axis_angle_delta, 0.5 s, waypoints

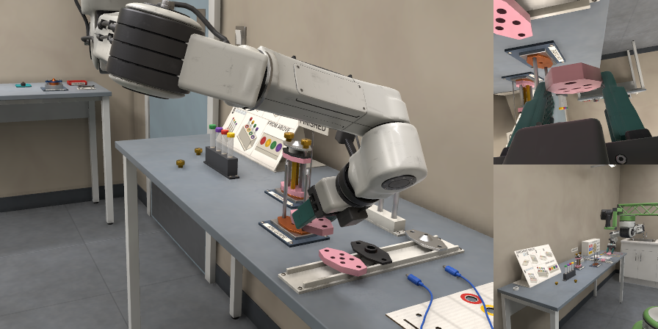R 592 -262 953, -5 76 -65, -100 -7 -1, 50. Base. Camera 144 -970 1277, 39 88 -27, 92 -40 3

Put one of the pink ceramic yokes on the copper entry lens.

position: 3.8 9.2 6.2; rotation: 0.93 0.23 0.29 0.4; gripper: 4.0
base: 0.0 0.0 0.0
